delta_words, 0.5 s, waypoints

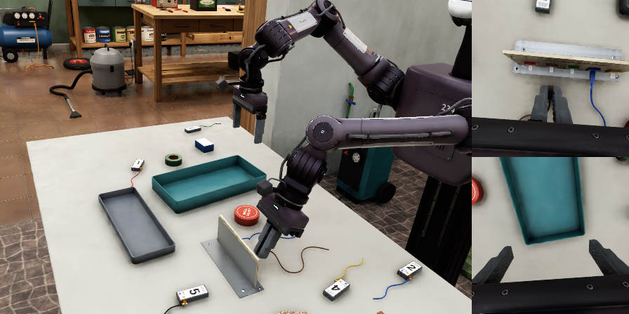R 64 457 1089, 0 100 0, -49 0 87, 110. L 98 573 706, -36 91 -19, -48 0 88, 7. Base. Camera 616, 3 45 89, 100 -7 0

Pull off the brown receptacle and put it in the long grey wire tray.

R left 1 down 1 near 1 tipaway 0 L right 14 up 181 away 4 cw 14 tipright 2 close 7 B500500500
